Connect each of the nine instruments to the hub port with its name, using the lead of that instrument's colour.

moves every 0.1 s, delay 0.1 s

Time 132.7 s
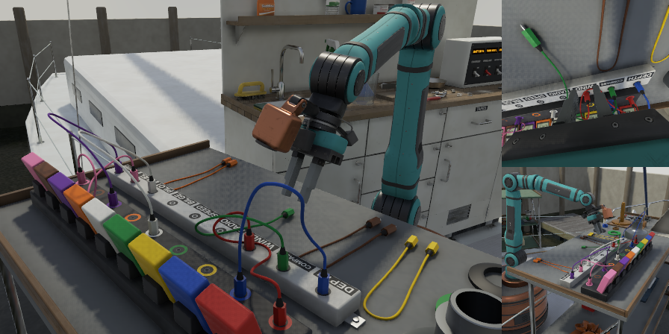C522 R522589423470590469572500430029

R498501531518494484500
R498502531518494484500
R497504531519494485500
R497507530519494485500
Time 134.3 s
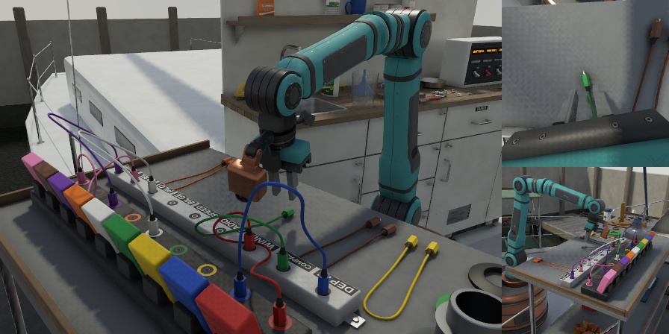C522 R520599446513597520583500445029

R505525506
R506532507
R506530507
R505522505
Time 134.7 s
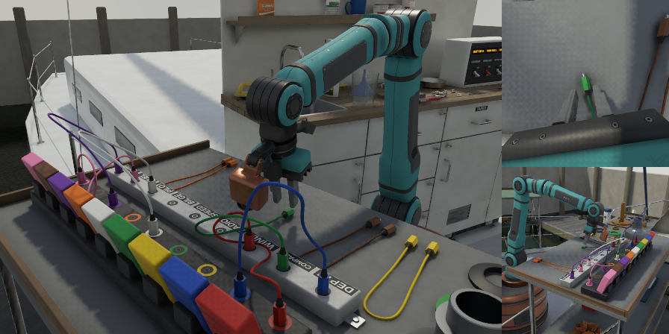C522 R521605447513597520583500445029

R503515504
R502508503
hold
hold
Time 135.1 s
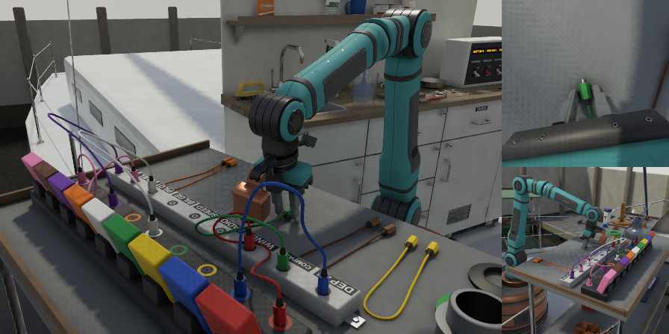C522 R522612449513597520583500445029

hold
R501499500500500500472
hold
hold
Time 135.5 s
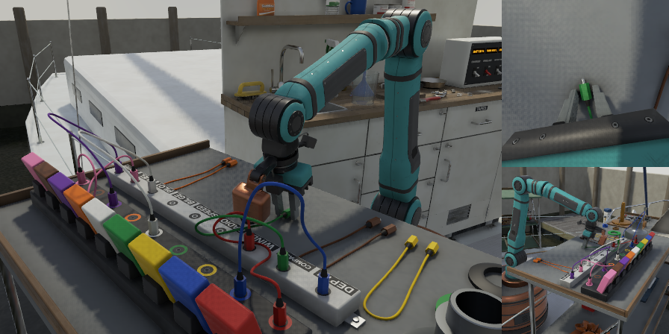C522 R522612449513597520583500445018

hold
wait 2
R500489500
R499477500498500501500
R496467498494500504500
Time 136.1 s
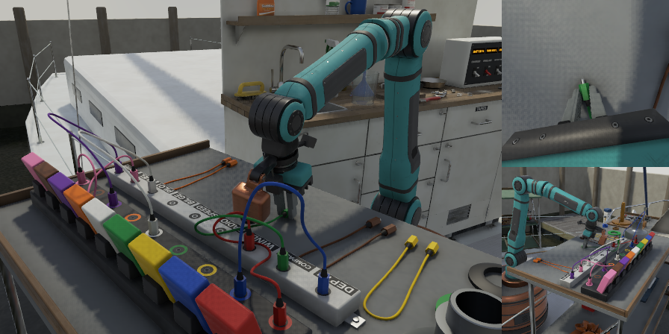C522 R522611449513597520583500445017

R493463497489500508500
R490463495484499511500
R486464493481499513500
R482465491480499513500
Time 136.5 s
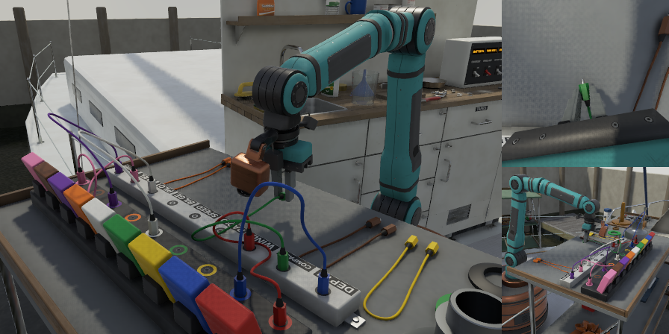C522 R519600447505600508584500445017

R479467489479499514500
R477470487479499514500
R475472486479498514500
R474474485479499514500
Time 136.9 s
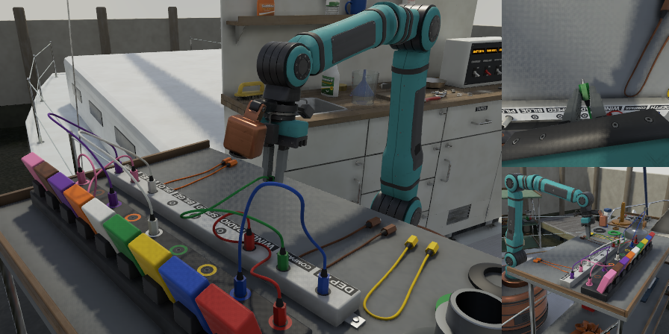C522 R512590444490598485584500446017

R472476483479499513500
R472479482478499513500
R471480481478499514500
R470483480478499514500
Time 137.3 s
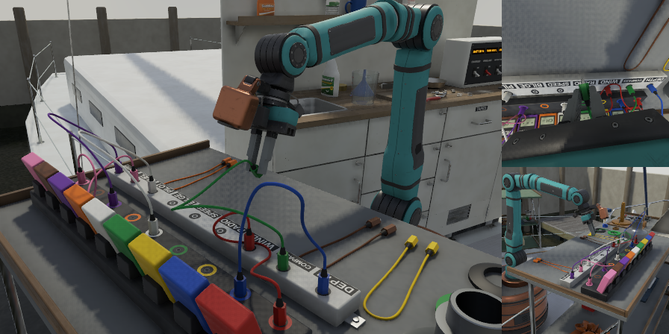C522 R503582438477590463585500447017

R470485478479499514500
R470487477479499513500
R470489476478499513500
R470491473478499513500
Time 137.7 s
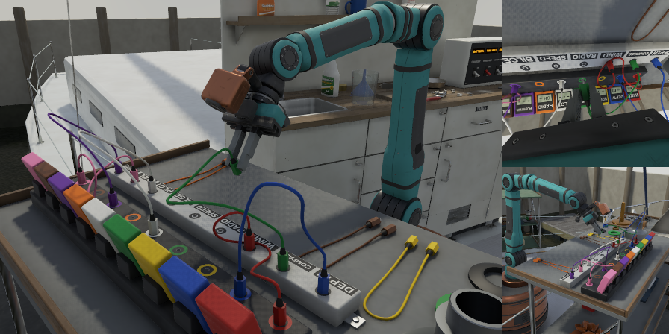C522 R493577431466574443586500448017

R470494471478499513500
R469499468481499512500
R470505466483499511500
R470514463486500509500
